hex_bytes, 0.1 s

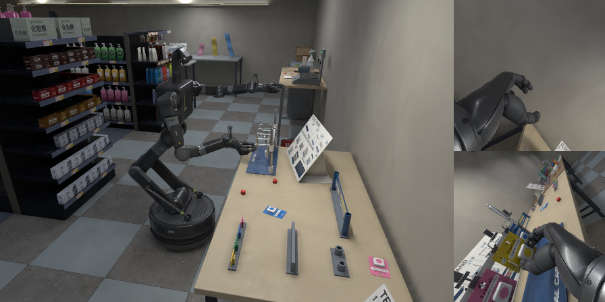R 174 724 1736, 97 -5 -22, -22 3 -97, 35, tips 14 20 124, 23 70 125, 6 71 125, -10 43 56, -22 41 51. L 396 479 2301, 57 -5 -82, -82 0 -57, 53, tips 15 -12 124, 24 -81 125, 6 -81 125, -10 -40 66, -21 -39 59. Base. Camera 827, 0 40 92, 100 -1 0

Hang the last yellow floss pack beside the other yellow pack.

7F27FE830800800800CA680080080080080080080080080080080080080080080080080080080080080070D800800800800800800800800800800800800800800800800800800
